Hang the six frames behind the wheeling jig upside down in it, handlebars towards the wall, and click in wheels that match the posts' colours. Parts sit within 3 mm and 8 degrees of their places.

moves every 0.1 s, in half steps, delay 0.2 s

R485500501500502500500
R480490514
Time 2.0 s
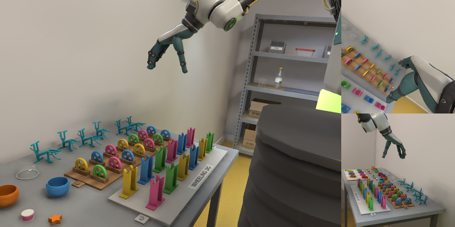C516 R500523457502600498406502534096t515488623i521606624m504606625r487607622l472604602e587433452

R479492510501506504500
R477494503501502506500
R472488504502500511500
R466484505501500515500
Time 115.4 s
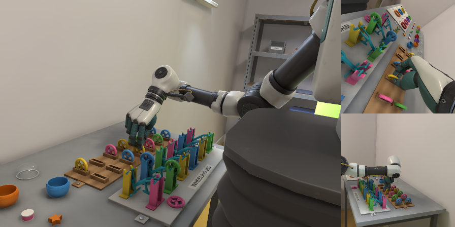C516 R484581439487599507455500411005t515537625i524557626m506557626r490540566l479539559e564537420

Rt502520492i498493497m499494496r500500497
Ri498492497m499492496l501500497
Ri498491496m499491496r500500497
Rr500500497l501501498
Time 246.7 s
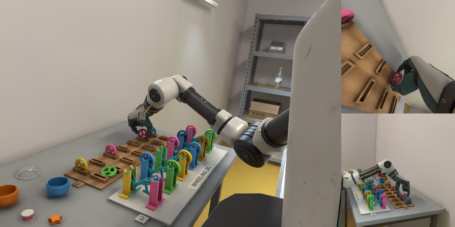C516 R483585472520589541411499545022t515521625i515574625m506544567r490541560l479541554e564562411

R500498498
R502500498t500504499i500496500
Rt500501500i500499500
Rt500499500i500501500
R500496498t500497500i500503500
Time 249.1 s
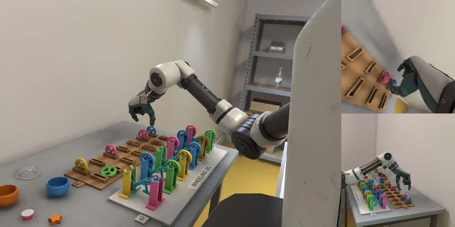C516 R483572472520589541411499545032t515514625i515579625m506544574r490540566l478539559e563557414

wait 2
Rt500499500i500502500m500500501
Rt500494501i502508501m500501512
Rt500485501i505514501m499513534
Rt500478499i505521499m499543547
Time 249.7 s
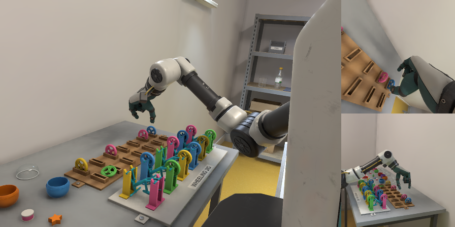C516 R483570472520589541411499545032t515514625i515579625m506544574r490540566l478539559e562557414

Rt500480498i506519498m500557538
Ri505512498m501549517
hold
Rm501510499
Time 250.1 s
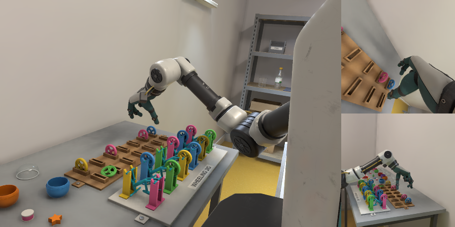C516 R483570472520589541411499545082t515493624i520601625m505580623r490540566l478539559e562557414

hold
R502496498500494500500t500511501i500486501m500489500
R507496497502484500500t500516501i500485501m500488500
R509498498502474498500t500515501i500487500m500489500
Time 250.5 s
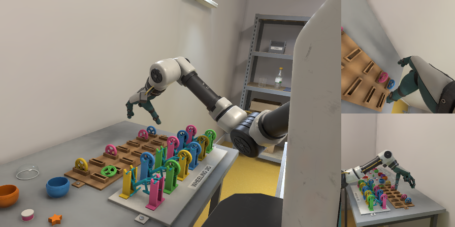C516 R483570472520589541411499545096t515488623i524605624m506606625r490540566l478539559e562557414

R507498495502466500500t500512500i500490500m500489500
R505498497500464500500t500513500i500488500m500488500
R507500497500462500500t500513500i500488500m500488500
R505500497500462500500t500511500i500489500m500488500
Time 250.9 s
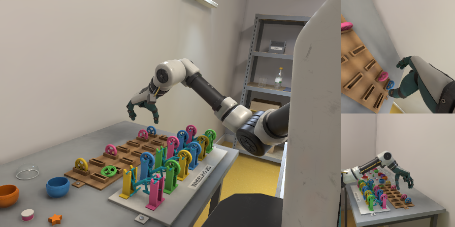C516 R484570472514589544405499531070t515505624i524588625m506592626r490540566l478539559e567556416

R507498497500462500500t500510500i500488500m500488500
R505500495500462500500t500509500i500488500m500488500
R507500497500464500500t500509500i500492500m500487500
R505500497500464500500t500509500i500494500m500494500
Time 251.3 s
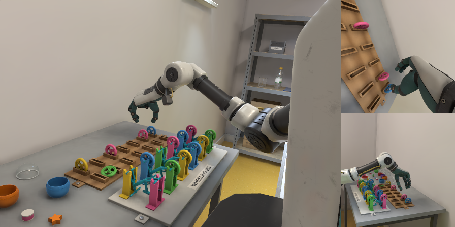C516 R484571472502589546400500506040t515519625i524573626m506576626r490540566l478539559e572553417

R505498497500462500500t500504500m500494500
R505498497502462500500i500499500m500499500
R505498497502462500500t501504499i500497499m500496499
R505498497500462500500t500500499i500499500m500499500
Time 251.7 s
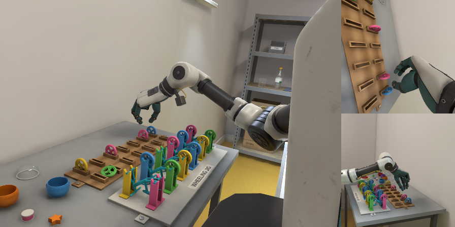C516 R485572472491589545402500481020t515529625i524564626m506565626r490540566l478539559e574552418

R505500497500462500500t500504499i500497499m500497499
R505500497500462500500t500500501i500501500m500501500
R507500497502464498500t500500501
R506498499500464498500m500501500
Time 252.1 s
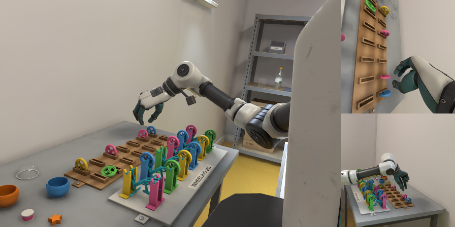C516 R485572472481589542409500459016t515531624i524562625m506563625r490540566l478539559e573551418

R504500499500462498500
R504498499500462500500
R505500497502464500500
R504498499502464500500
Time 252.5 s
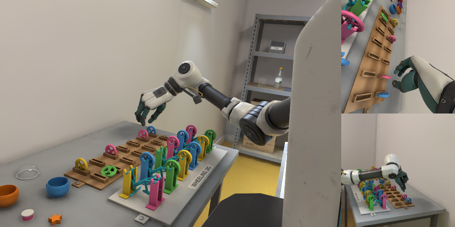C516 R486573472470589536424500435017t515531625i524563625m506563625r490540566l478539559e567549419

R504500499500462500500
R504498499500466500500
R503498497500472500500
R503496497500482498500
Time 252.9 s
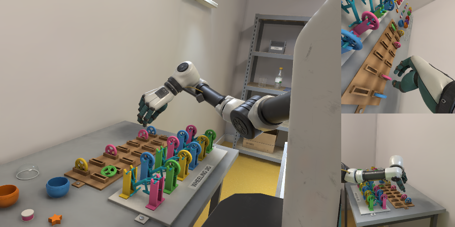C516 R486573472462588527442500418017t515531625i524563625m506563625r490540566l478539559e561546421

R503496497500490498500
hold
hold
hold
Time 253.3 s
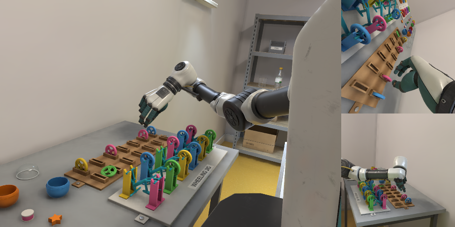C516 R486574472459588521455500411017t515531625i524563625m506563625r490540566l478539559e556542422

hold
R500510498
R500526498500500502500t500506499i500496500m500496500
R500538498
R500536498t500506500i500496500m500496500
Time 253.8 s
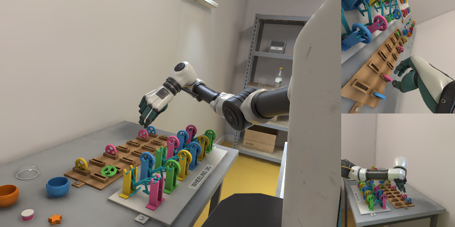C516 R486575472459588521455500411017t515531625i524563625m506563625r490540566l478539559e556542422

R501520496i500496500m500495500
R501506496t500503500i500496500
R501496496502500500500t500504500i500495500m500495500
Rt500502500i500499500m500499500
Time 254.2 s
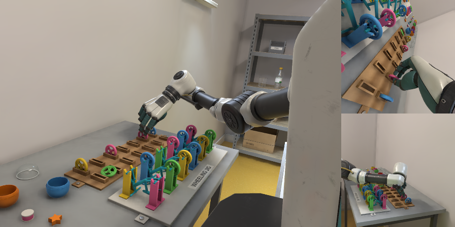C516 R486582472458588521455500411006t515537625i524558625m506557625r490540566l478539559e555544421

Rt501509497i499497499m500497498r500500499
Rt502516493i498495497m500494496r500500497l501500497
Rt502519492i498492496m499492495
Rr500500497
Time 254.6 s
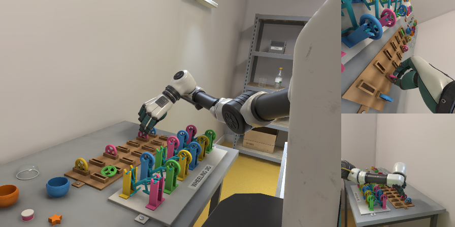C516 R486582472458588521455500411003t515538625i524557626m506556625r490540565l478539559e556544421

Ri499491497m499491496r500500497l501501498
Rl501501498
Rr500500497l500500498
Ri498491497r500500497l500500498
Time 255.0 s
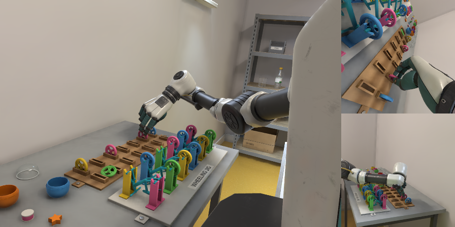C516 R486582472458588521455500411002t515539624i524557625m506556625r491540561l479540555e555544421

R503490497
R503460497r499501498l500501498
R501424496
R503396486500500500500
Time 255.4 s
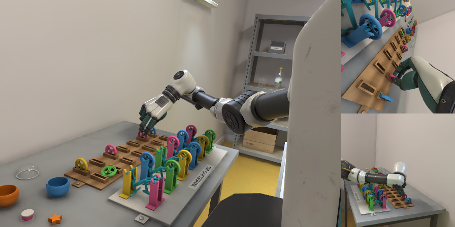C516 R486581472458588521455500411002t515539624i524556625m506556625r491540558l479540553e556544421

R505392468498498498500r500501499l500501499
R512416435495500495500
R515448403493500492500
R520480382492498490500r500501499
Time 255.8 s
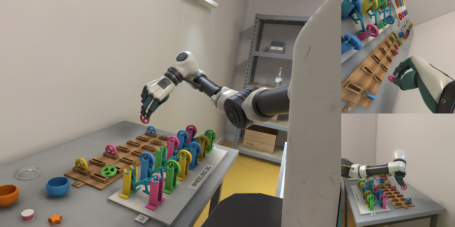C516 R487563468458589521456500410002t515539624i524556625m506556625r490541557l478541552e557540423

R520492375492498490500
R520498373490498488500
R520498371490500488500
R520498373490500490500
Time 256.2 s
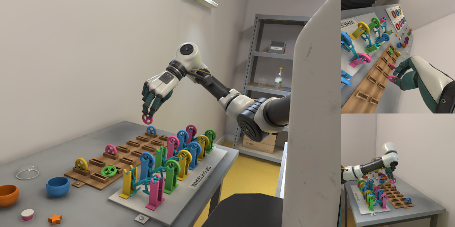C516 R491559446464592517456499410002t515539624i524556625m506556625r490542556l478541551e567548420

R520498373490498490500
R520498373490498490500
R520498375490498490500
R518498375490500490500
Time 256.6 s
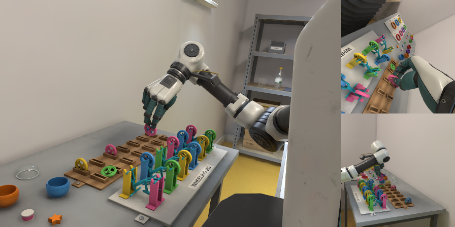C516 R495559422471595512456498410002t515539624i524556625m506556625r490542556l478541551e575553417

R518498375490500490500
R518498375490500490500
R519498377490498490500
R518498393492498490500
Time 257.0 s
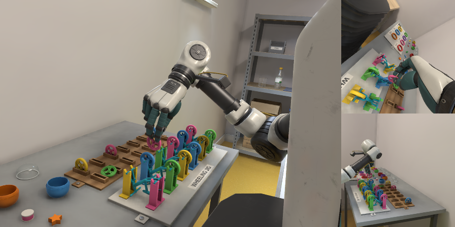C516 R498559401477597507456496410002t515539624i524556625m506556625r490542556l478541551e576558414

R512498417493500492500t501516494r500501499
R507496450
R503496476498500498500
R502496490
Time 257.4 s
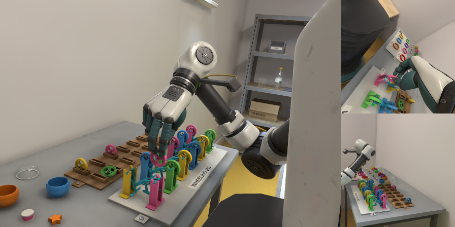C516 R501559379484599502456494410002t515539624i524556625m506556625r490543556l478542551e569567406

hold
hold
hold
R500516498493496503500t502519493i497489496m500490495
R502532498489494504500t502520492i497488495
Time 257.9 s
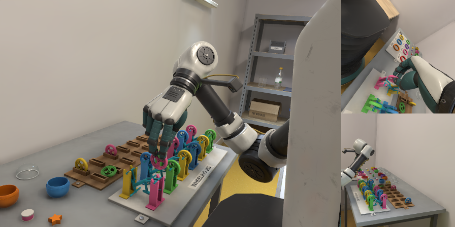C516 R502559378484599501456494410002t515539624i524556625m506556625r490543556l478542551e567569404

R502540500489494504500m500489495
R500534498
R500534498
R501534496i498489495
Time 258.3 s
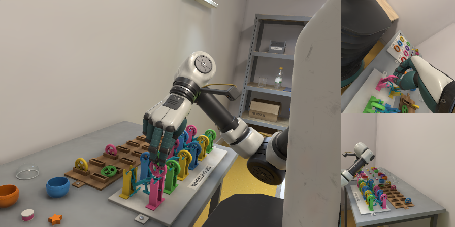C516 R502564378483598495459488410001t515539624i523556625m507556625r490543556l478542551e573570403

R500530498
R500524498
R500522498
R498526498
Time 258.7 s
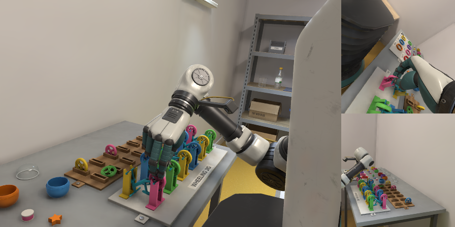C516 R502571378482598495459488409001t515539624i523556625m507556625r490543556l478542551e578572401

Rt503521491i499490496m498490495
hold
R496510499
R496498499
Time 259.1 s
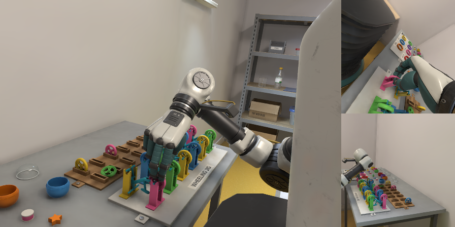C516 R502572377481598494460487409001t514540623i523556625m507555625r490543556l478542551e579572400

R496486499
R496476499
R498478498
R501486496
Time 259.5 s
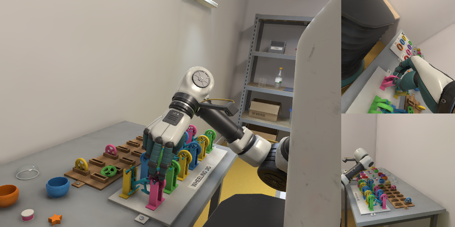C516 R502572378482598495459488409001t515539623i524556625m506556625r490543556l478542551e578572401

hold
hold
hold
hold
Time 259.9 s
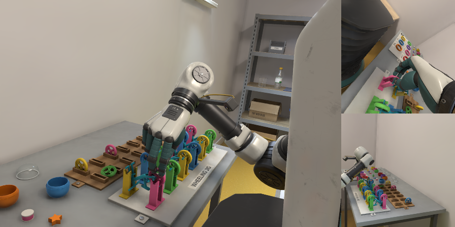C516 R502569378482598494459488409001t515540623i524556625m506556625r490543556l478542551e576571401

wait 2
R500510498
R500520498t502516494i498493497m500492496
R501518496t500505498i499498499m500497499
Rt500499500i500501500m500501500
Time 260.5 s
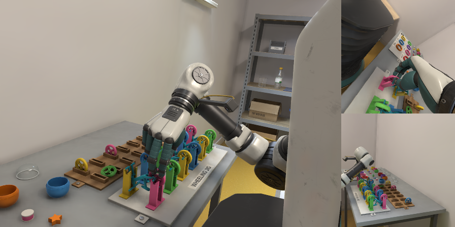C516 R502570378483598495459488409001t515540623i524556625m506556625r490543556l478542551e577572401

Rt500497500i500503500m499503500
Rt500495500i501505500m500505500
Rt501494500i500506500m500506500r500498504l500499502
Rt501494500i500504500m500504500l500498505
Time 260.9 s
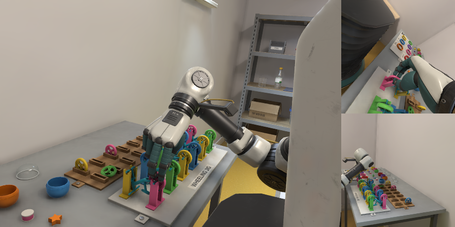C516 R502572378482598495459488409006t514537624i524558625m506558625r490543556l478542551e578572400

R500496498t501496501r500498507l500499504
Rt501497501
Rr500500504l500500502
Rr500500502
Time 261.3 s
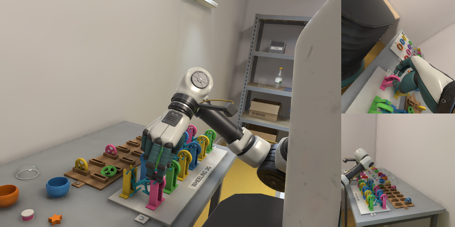C516 R502572378482598494459488409017t515531624i524563625m506563625r490541561l478540555e578572400

Rr500500502
Rt501500500r500500502l501500502
hold
R500494498
R500480498l500500501e503486503
R501464496t500501500l500499501e502470498
R501448496502500502500e501454494
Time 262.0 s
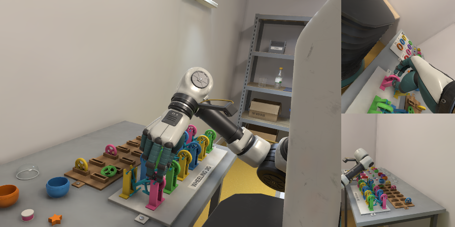C516 R502572378482598495459488409018t515530624i524563625m506563625r490541566l479540558e578572400

R501438496i499500501e499448496
R501440496e497450495
R500448498e497454493
R498456498e502456492
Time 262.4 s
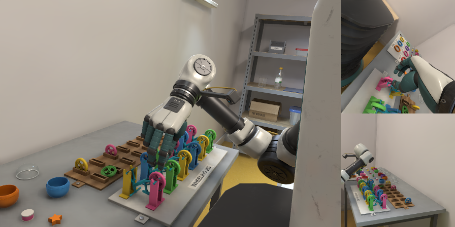C516 R502563378481598495460488409017t515531624i524563625m506563625r490541566l479539559e577565400

R500456498e502456492
R500456498e502456492
R500458498e504456493
R500458498e504456493
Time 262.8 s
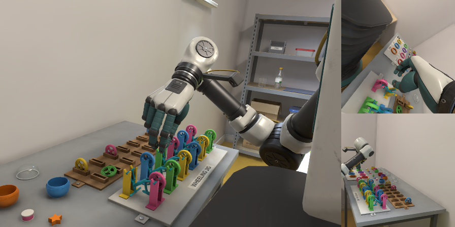C516 R502554378481598495459488409017t515531624i523563626m506563625r490541566l479539559e576557398

R501462496500500498500e504458491
R499472496e509462488
R498486498
hold
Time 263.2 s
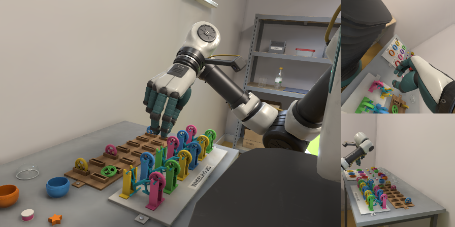C516 R502547378482598495460488409017t515531624i523563626m506563625r490541566l479539559e576548396

hold
hold
hold
R496498499
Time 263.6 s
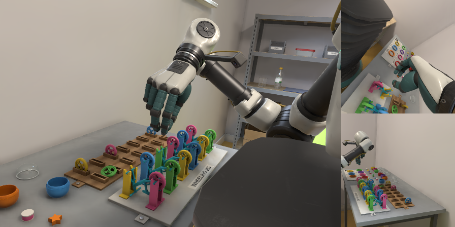C516 R502545378483598495459488409017t515531624i523563626m506563625r490541566l479539559e577546395

R471512512
R443528526502502498500
R418540539505502497500
R408546547507502497500
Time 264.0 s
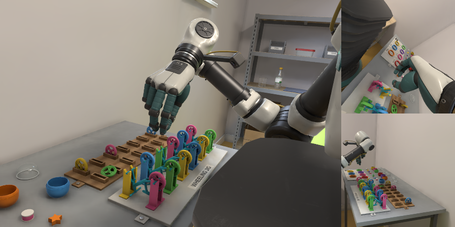C516 R500546379482598495459488409017t515531624i523563626m506563625r490541566l479539559e575546394

R403548548507502497500
R403548550507502497500
R403548550507504497500
R405548549508504500500
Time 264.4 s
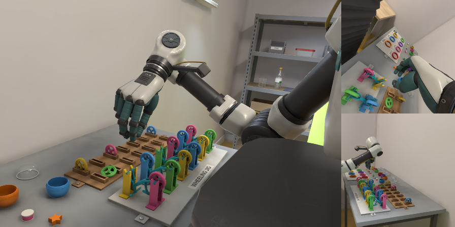C516 R483555388485599498458492410017t515531624i523563626m506563625r490541566l479539559e559548389

R403548550508504500500
R405546549508502500500
R419540541506502499500
R438530531506502499500
